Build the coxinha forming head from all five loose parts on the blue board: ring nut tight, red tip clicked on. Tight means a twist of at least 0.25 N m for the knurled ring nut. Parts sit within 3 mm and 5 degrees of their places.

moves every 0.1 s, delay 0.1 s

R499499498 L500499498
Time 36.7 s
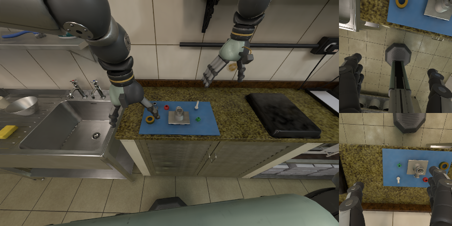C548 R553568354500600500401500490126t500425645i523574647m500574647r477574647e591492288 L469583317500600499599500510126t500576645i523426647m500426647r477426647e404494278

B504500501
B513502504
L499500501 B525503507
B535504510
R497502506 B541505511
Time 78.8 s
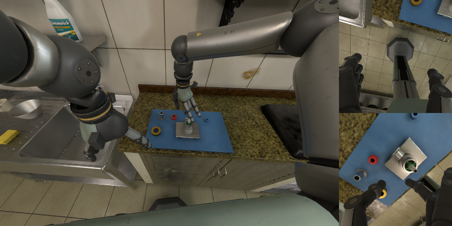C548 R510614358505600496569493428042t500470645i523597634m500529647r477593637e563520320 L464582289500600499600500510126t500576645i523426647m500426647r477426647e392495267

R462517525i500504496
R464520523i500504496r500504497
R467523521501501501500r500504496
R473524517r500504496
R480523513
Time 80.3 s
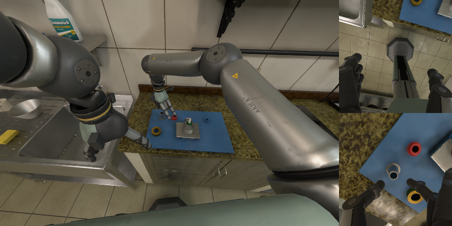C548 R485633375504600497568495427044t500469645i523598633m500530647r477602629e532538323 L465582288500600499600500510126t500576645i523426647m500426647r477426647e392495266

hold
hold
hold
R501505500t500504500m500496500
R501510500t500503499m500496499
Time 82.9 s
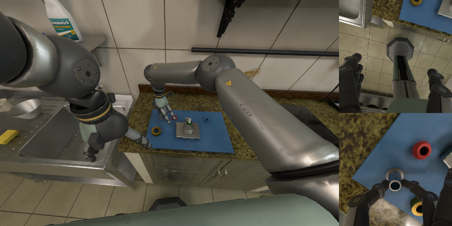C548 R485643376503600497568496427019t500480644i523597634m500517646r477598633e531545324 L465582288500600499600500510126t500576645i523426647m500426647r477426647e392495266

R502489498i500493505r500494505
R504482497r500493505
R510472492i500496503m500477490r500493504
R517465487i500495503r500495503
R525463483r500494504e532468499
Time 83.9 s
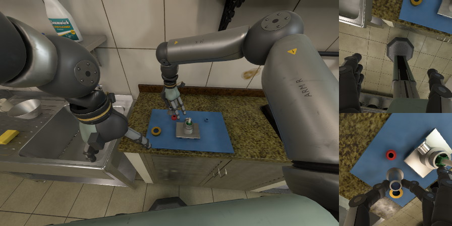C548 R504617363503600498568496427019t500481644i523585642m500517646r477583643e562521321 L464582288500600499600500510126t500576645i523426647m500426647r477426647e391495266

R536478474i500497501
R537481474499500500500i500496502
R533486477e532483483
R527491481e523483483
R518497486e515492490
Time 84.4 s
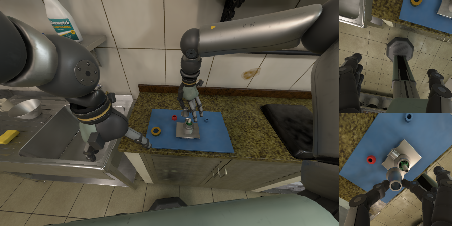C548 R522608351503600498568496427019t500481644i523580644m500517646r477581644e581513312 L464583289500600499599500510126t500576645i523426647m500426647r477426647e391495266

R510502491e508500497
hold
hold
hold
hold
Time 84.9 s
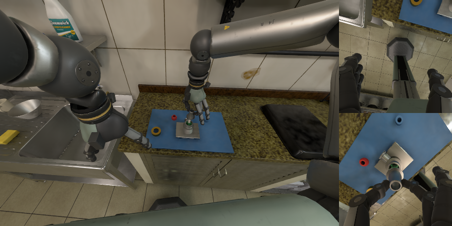C548 R526608348503600497568496427019t500481644i523579645m500517646r477581644e584513311 L464583289500600499599500510126t500576645i523426647m500426647r477426647e391495266

hold
hold
hold
hold
hold
R499506499
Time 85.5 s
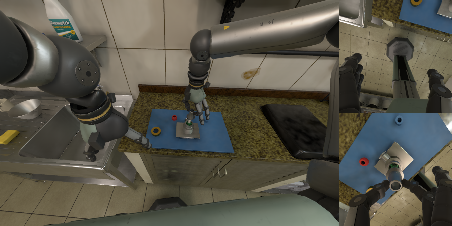C548 R526608348503600497568496427019t500481644i523579645m500517646r477581644e584513311 L464583289500600499600500510126t500576645i523426647m500426647r477426647e391495266

R499514499501500499500
R500521498
R500524498
R500520499
R500513499
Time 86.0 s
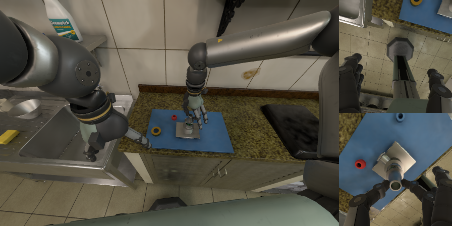C548 R525619348504600498568495427019t500481644i523579645m500517646r477581644e583518315 L464583289500600499600500510126t500576645i523426647m500426647r477426647e391495266

R501509499
R501507498
hold
hold
hold
hold
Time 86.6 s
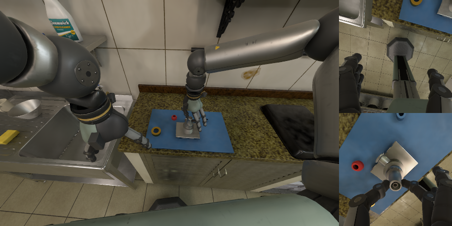C548 R526622348504600498568496427019t500481644i523579645m500517646r477581644e583520316 L464583289500600499599500510126t500576645i523426647m500426647r477426647e391495266

hold
R500500499t500511496i500498500m500482494r500499500
Rt500496504i500498501m500498501r500497501
Rt500470507i500497501m500520505r500495502
Rt500453503i500497501m500547503r500495502
R500500499t500451498i500497501m500552499r500495502
Rt500464494r500497501
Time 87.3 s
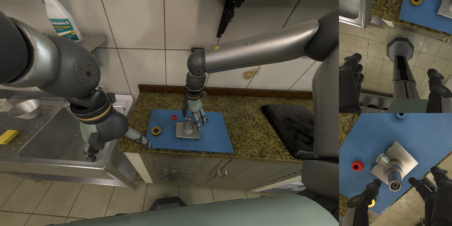C548 R526622348504600498568496427093t500444651i523575646m500555652r477575646e583520316 L464583289500600499600500510126t500576645i523426647m500426647r477426647e391495267

Rm500519495
Rt500492497
Rt500495498
R500495499t500501499i500496500m500497499r500497500
R500489499500499500500t500505499i500492500m500493500r500493500
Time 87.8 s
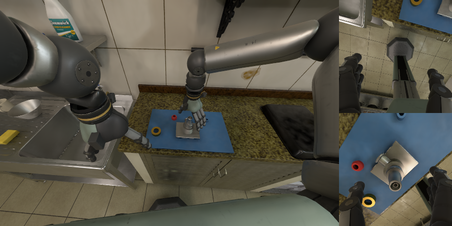C548 R525621348504600498568496427126t500426646i523573647m500573647r477573647e583520315 L464583289500600499600500510126t500576645i523426647m500426647r477426647e391495267

R494483499500494500500t500509499i500490500m500490500r500490500
R485480498501488501500t500510500i500490500m500490500r500490500
R475482497501484501500t500509500i500490500m500490500r500490500
R467487497500482501500t500508500i500489500m500489500r500490500e472489501
R462493497500481500500t500506500i500489500m500489500r500489500
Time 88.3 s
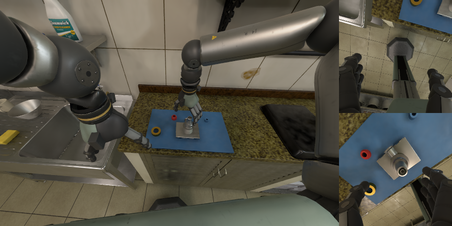C548 R516613347503600499583497444101t500439646i523557647m500557647r477558647e575514315 L464582289500600499600500510126t500576645i523426647m500426647r477426647e391495267

R460498497500481501500t500506500i500489500m500489500r500489500
R460503497500481501500t500507500i500495500m500496500r500496500
R461507497501481501500t500508499i500495500m500496500r500496500
R461512496501481501500t500509499r500497500
R462517497500482502500t500499500r500498500
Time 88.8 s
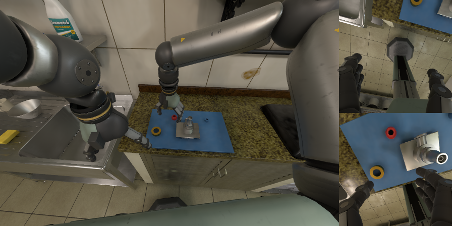C548 R494616346502600500597498476081t500448645i523547647m500547647r477548647e557514317 L464582289500600499599500510126t500576645i523426647m500426647r477426647e392494266

R463526497500482502500t500504501i500495500m500494500r500495500
R467535498500482501500t500501500i500499500m500499500r500499500
R475538498500484501500r500501500
R485537498500489501500t500507500i500498500m500498500r500497500
R494530498501493501500t500502500i500502500m500501500r500500499
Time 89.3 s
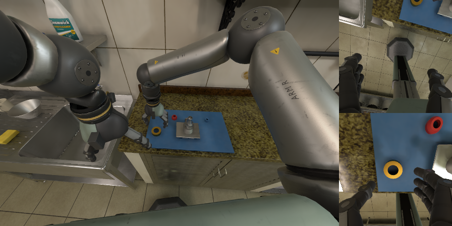C548 R479634345500600499600500506076t500451645i523544647m500545647r477546647e542525321 L465582289500600499600500510126t500576645i523426647m500426647r477426647e392494266

R500520498501496501500
R501510499i500502500r500502500
Rr500501500
R501500499500500500500
R501499499
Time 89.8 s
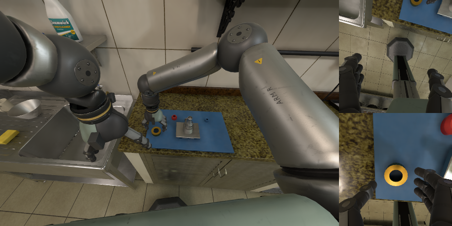C548 R478640345500600500600500510075t500452646i523546647m500545647r477546646e540529322 L464582289500600499600500510126t500576645i523426647m500426647r477426647e392495266

hold
hold
hold
R503499499
hold
hold
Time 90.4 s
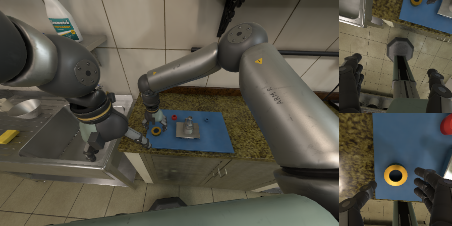C548 R478640345500600500600500510075t500452646i523546647m500545647r477546646e540529322 L465582289500600499599500510126t500576645i523426647m500426647r477426647e392495266

hold
R501506500t500503499i500497500m500497500r500496500
R501513500t500501500i500499500m500499500r500499500
R501516499t500507499i500496500m500497500r500496500e493509502
R501516499t500501500i500498500
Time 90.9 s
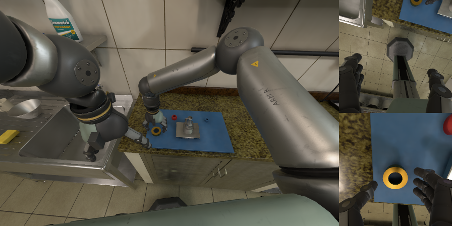C548 R478644346500600500600500510072t500454645i523544647m500544647r477544646e539532323 L465583289500600499599500510126t500576645i523426647m500426647r477426647e392495266

R501513499t500502500m500499500r500498500
R501511499t500508500i500495500m500495500r500495500
R501505499t500502500i500499500m500499500r500499500
Rt500499500
Rt500497500
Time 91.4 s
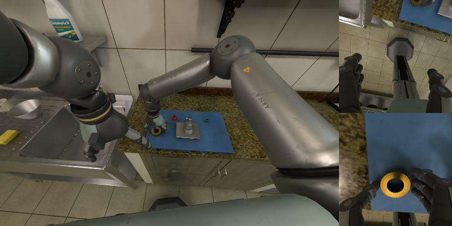C548 R478650346500600500600500510065t500458645i523541647m500541647r477540646e538535324 L465583289500600499600500510126t500576645i523426647m500426647r477426647e392495267

Rr500501500
Rt500502500i500498500m500498500r500498500
R500499499500499500500t500506500i500495500m500495500r500494500
R499499499t500509500i500491500m500491500r500491500
Rt500511500i500489500m500489500r500489500
Rt500502500i500499500m500499500r500499500
Rt500505499i500499500m500498499r500499500
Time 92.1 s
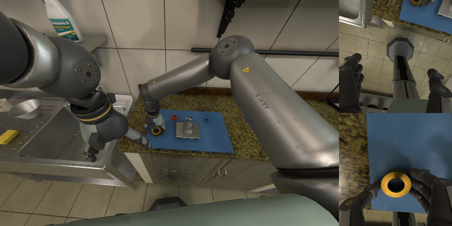C548 R478649346500600500599500510053t500464645i523532647m500536647r477532647e537535323 L465583289500600499599500510126t500576645i523426647m500426647r477426647e392495267

Rt500510497i500498499m500494498r500498499
R501498499t500514497i500495499m500492499r500495499
R501495499t500512497m500491499
R502489499501499500500t500514497i500494499m500486498r500493499
R505483499501496500500i500494499m500484497r500492499
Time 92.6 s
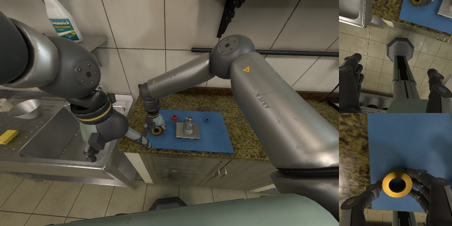C548 R478648345500600500599500511052t500468644i523529646m500537647r477531646e538534323 L465583288500600499599500510126t500576645i523426647m500426647r477426647e392495266

R513472499500491500500
R522464499500487500500t500514497
R529461500500484500500i500496500
R534462500500483500500
R536465500499484500500
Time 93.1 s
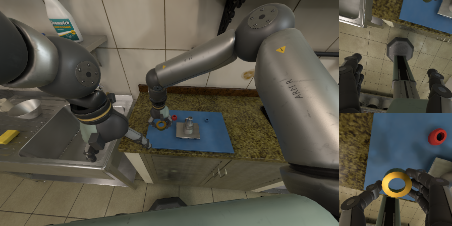C548 R489630346500600501594500535051t500467644i523528646m500536647r477529646e550519319 L465583288500600499600500510126t500576645i523426647m500426647r477426647e392495267

R537466501499484500500
R538468500500483499500e533480487
R539470500500483499500e535485488
R538474500500483500500e534490489
R537477500500484500500e534495490
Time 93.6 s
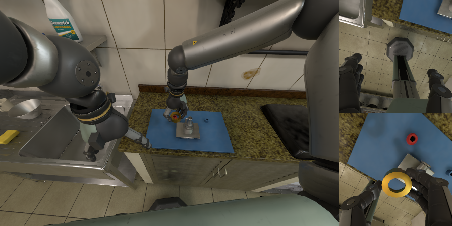C548 R509614347499600501578500562051t500467644i523528646m500536647r477529646e570508312 L464583289500600499599500510126t500576645i523426647m500426647r477426647e392495267

R535483500500484499500e529497490
R533489500499484499500e523496490
R525498500499486499500e515497493
R518505500500488500500e510501498
R510509499500492500500
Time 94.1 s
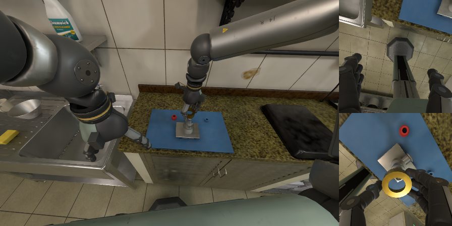C548 R524611348500600500559500581051t500467644i523528646m500536647r477529646e582506308 L464582289500600499599500510126t500576645i523426647m500426647r477426647e391495267

R504509498500495499500
hold
R499500499
hold
hold
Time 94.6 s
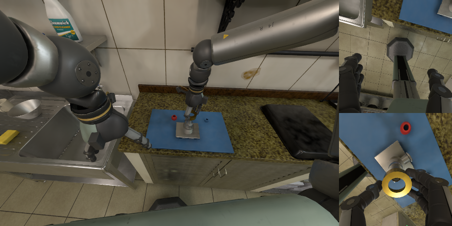C548 R525613347500600500555500584051t500467644i523528646m500536647r477529646e582507308 L464583289500600499599500510126t500576645i523426647m500426647r477426647e391495266

hold
hold
R500499499
R499499499
hold
R500499498
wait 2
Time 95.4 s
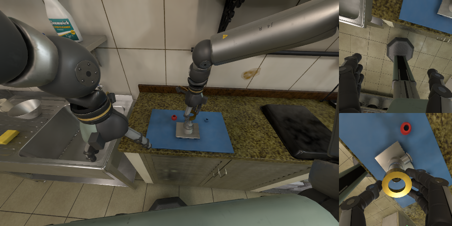C548 R525613347500600500555500583051t500467644i523528646m500536647r477529646e582508308 L464583289500600499599500510126t500576645i523426647m500426647r477426647e391495266

R500505498502500501500
R500511497502500502500
R500518497502500501500e505515509
R500522498e505521512
R501520498
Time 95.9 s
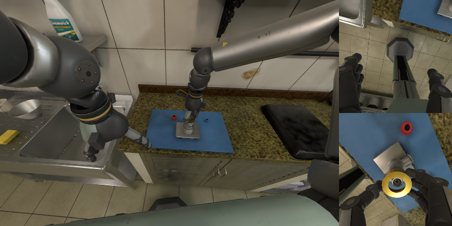C548 R525621347499600503555498583051t500467644i523528646m500536647r477529646e584513312 L464583289500600499600500510126t500576645i523426647m500426647r477426647e391495267

R500515499
R500510498
R500507498
R500505499
R500504499500502501500
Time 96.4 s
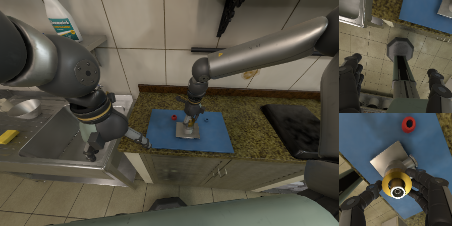C548 R525627347499600503555498583051t500467644i523528646m500536647r477529646e584517314 L464582289500600499599500510126t500576645i523426647m500426647r477426647e391495266

R500502499500511501500
R499500499500523500500i500495498m500485498e503511505
R499500499500537500500e505519508
R499500499500548500500
R500500499500553500500
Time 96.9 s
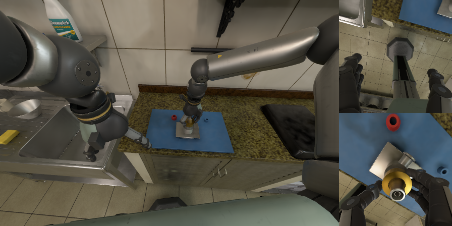C548 R525628347500600503589499545051t500468644i523528646m500536647r477529646e586523316 L464583289500600499599500510126t500576645i523426647m500426647r477426647e391495266

R500500499500554500500
R500500499501554500500e498508504
R500500499501554500500e496504503
R501500499500554500500
R501500499500554501500e497508504
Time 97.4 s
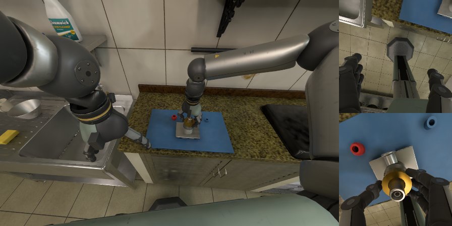C548 R525628348503600502586498449051t500467645i523528646m500536647r477529646e585527318 L464582288500600499600500510126t500576645i523426647m500426647r477426647e391495266

R501500499500554500500
R501500498500554500500
R501500498500553500500e498501501
R502500498501555500500e498498500
R502500498501554500500
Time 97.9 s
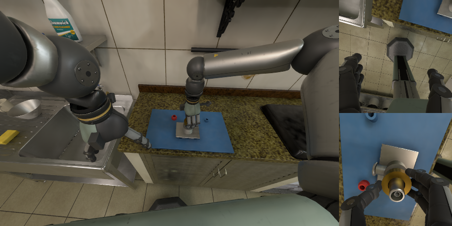C548 R525628348503600499502499400051t500467645i523527645m500536647r477528646e585529319 L464583288500600499599500510126t500576645i523426647m500426647r477426647e391495266

R502500497500553500500e503505501
R502500497500554500500
R501500497500554500500i500497500m500487498r500496499e501498499
R501500497500554501500e502498498
R501500496500554500500
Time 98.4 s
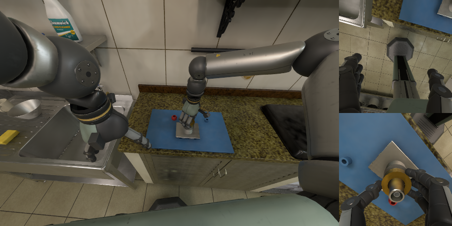C548 R526628348500600497417498444051t500467645i523527646m500535647r477528646e588530318 L464583288500600499600500510126t500576645i523426647m500426647r477426647e391495266

R501500496500555500500
R501500496500554500500e503500499
R501500496500554500500e502496498
R500500496500554500500e503503500
R500500496500555500500e505509501
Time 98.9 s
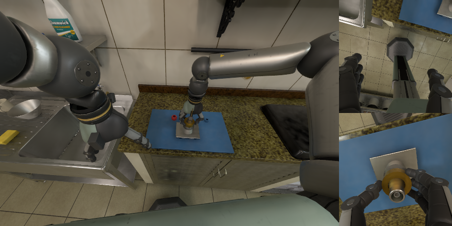C548 R526628347498600498408499540051t500467645i523527646m500536647r477529646e591532317 L464583288500600499599500510126t500576645i523426647m500426647r477426647e391495266

R500500496500554500500e501501500
R499500496500554500500e501498499
R499500497500550500500e500503501
R499500497500532500500
R500500498500512500500
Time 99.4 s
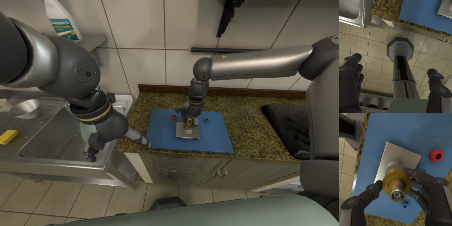C548 R525629347497600500471499596051t500468645i523528646m500537647r477529646e592533317 L464583288500600499600500510126t500576645i523426647m500426647r477426647e391495266

R500499498500502500500
hold
hold
R500500499500499500500t500510498m500488498r500495499
R500500500500498500500t500503500i500499500m500496500r500498500
Rt500499500i500501500m500501500r500501500
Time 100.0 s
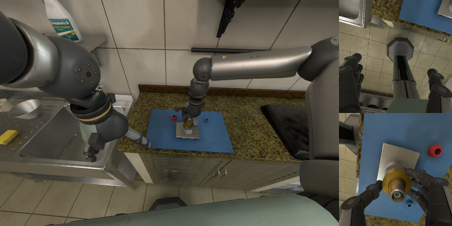C548 R525629347497600500473499596051t500467645i523528646m500537647r477529646e592534318 L464583288500600499600500510126t500576645i523426647m500426647r477426647e391495266

R499500501500497500500
R499500501500488500500i500501500m500501500r500502500
R500500501500476500500t500500499i500502500m500501500
R500499500500462500500t500498500i500504500m500503500r500503500e495494500
R500499500500452500500t500494500i500509500m500507500r500508500
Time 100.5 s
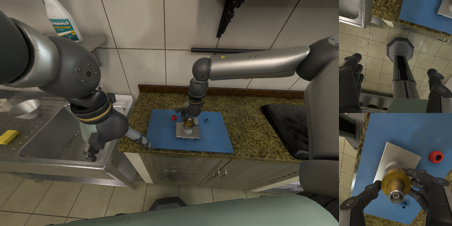C548 R525629348497600499449499586056t500464645i523530646m500538647r477531646e591532318 L464583289500600499600500510126t500576645i523426647m500426647r477426647e391495267

R500499500500447500500t500492500i500510500r500509500e491490500
R500499499500446500500m500503499
R500499499500445500500t500497500
R500499499500446500500m500498499e490489500
R500499499500446500500m500498500
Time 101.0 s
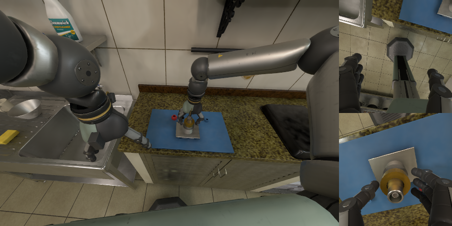C548 R525629348499600497400499505068t500457645i523540646m500543646r477540646e587527317 L464582289500600499599500510126t500576645i523426647m500426647r477426647e391494266

R499499498500446500500m500498500
R499499498500445500500e489487498
R500499498500446500500e492493499
R500499499500447500500
R500499499500446500500
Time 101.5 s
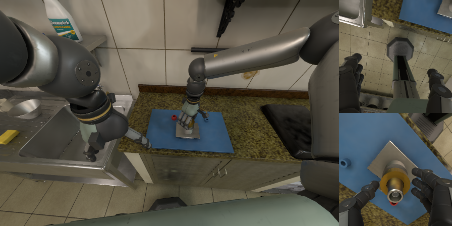C548 R525628348502600497442498419066t500457645i523540646m500541646r477540646e583522317 L464582289500600499600500510126t500576645i523426647m500426647r477426647e391495266

R500499499500445500500e498502502
R500499499500446500500
R501500499500446500500
R501499499501445500500e502501500
R500499498501445500500
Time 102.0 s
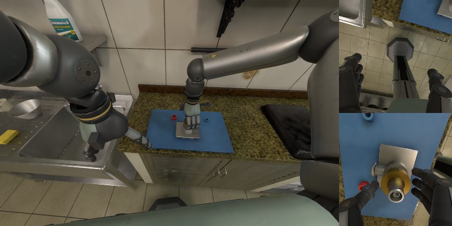C548 R525629348503600499538498408066t500457645i523540646m500541646r477540646e582521317 L464582289500600499599500510126t500576645i523426647m500426647r477426647e391495266

R500499498500446499500e501502501
R500499499500446499500
R501500499500447500500
R501499499500446500500e506504500
R500499498500446500500
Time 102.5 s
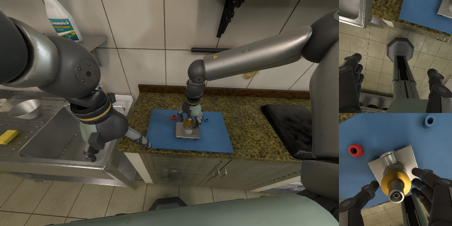C548 R525629348502600503599499483066t500457645i523540646m500541646r477540646e584521316 L464583289500600499599500510126t500576645i523426647m500426647r477426647e391495267

R500500498500446500500
R501499499500445500500e504503499
R500499499500445500500
R500499499500450500500
R500499499500468499500
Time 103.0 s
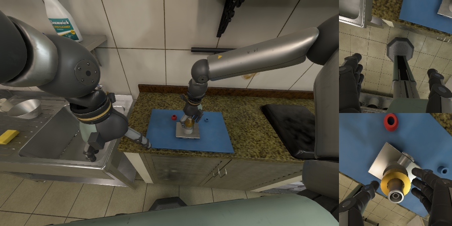C548 R525628348498600503567499574066t500457645i523540646m500541646r477540646e586521315 L464582289500600499600500510126t500576645i523426647m500426647r477426647e391494266

hold
hold
hold
Rt500502500i500498500m500498500r500498500
R500499498t500505500i500495500m500495500r500495500
R500499498500501501500t500509500i500491500m500491500r500492500
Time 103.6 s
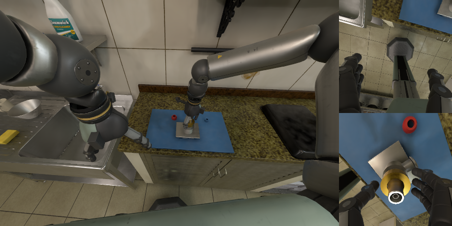C548 R525629348499600502552499585065t500458645i523540646m500540646r477539646e585520315 L464582289500600499600500510126t500576645i523426647m500426647r477426647e391495266

R500499498t500511500i500489500m500489500r500490500
R500499498500501500500t500502500i500499500m500499500r500499500
R499499497500503500500t500505499i500499500m500498500r500499500
R499499498500512500500t500510498i500498500m500494499r500498500
R500500498500524500500t500513497i500495499m500492499r500495499
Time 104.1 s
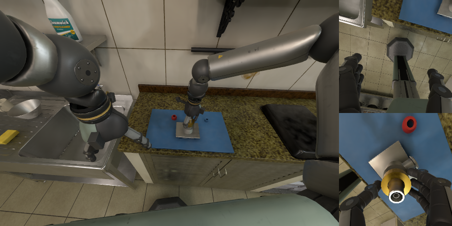C548 R525628347498600502556499583054t500465645i523532646m500537647r477533646e585521315 L464582289500600499600500510126t500576645i523426647m500426647r477426647e391495266

R500500499500538500500
R500499500500549500500t500514497i500493499m500486498r500492499
R500499500500553500500r500493499
R500500500501555500500
R500500500501555500500t500514497e497508505
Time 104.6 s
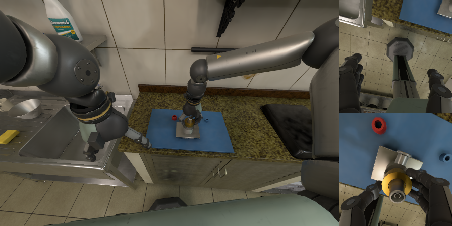C548 R525628348501600503599499517051t500467644i523528646m500536647r477529646e586526317 L464582289500600499600500510126t500576645i523426647m500426647r477426647e391494266

R500499500500555500500
R500500500500554500500
R501500499500554500500
R501500499500554501500e499505502
R501500499501555500500e496497500
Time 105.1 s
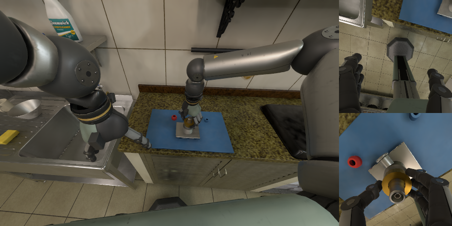C548 R525629348503600500566498425051t500467644i523528646m500536647r477529646e586530319 L464583289500600499599500510126t500576645i523426647m500426647r477426647e391495266

R501500499501554500500
R501500499500555500500e501503501
R501500499500555501500e499499500
R501500499500554500500
R501500499501555500500e504507501
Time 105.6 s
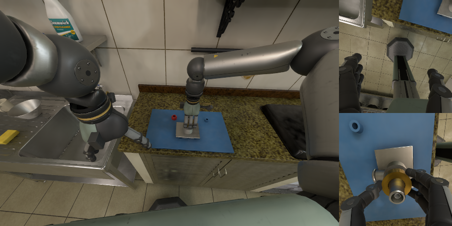C548 R526629348502600498471498404051t500467644i523528646m500536647r477529646e586530319 L464582289500600499599500510126t500576645i523426647m500426647r477426647e391495266

R501500499501554500500e503500499
R501500498500555500500e503499499
R501500498500555500500
R501500498501555500500e506507500
R501500498501555500500e504499498
